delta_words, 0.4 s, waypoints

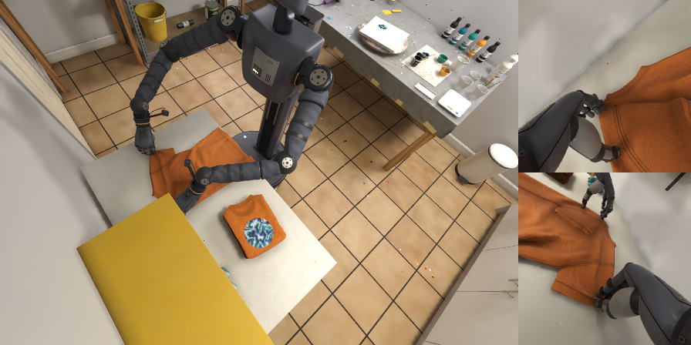R -375 1018 594, 1 100 -5, 14 -5 -99, 0, tips 16 39 125, 22 51 126, 4 48 126, -12 47 121, -27 50 110. L -189 1016 330, -1 100 -1, 77 2 64, 70, tips 15 -5 124, 21 -89 126, 4 -89 125, -13 -90 122, -28 -90 109. Base. Camera 1040, 12 89 45, 99 -13 0

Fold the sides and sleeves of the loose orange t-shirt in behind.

R right 0 open 1t505540477i496476488m501488493r500500500l500500500 L left 2 up 27 away 10 cw 3 close 1t500500500i500500500m500501500r500500500l500499500 B500500500
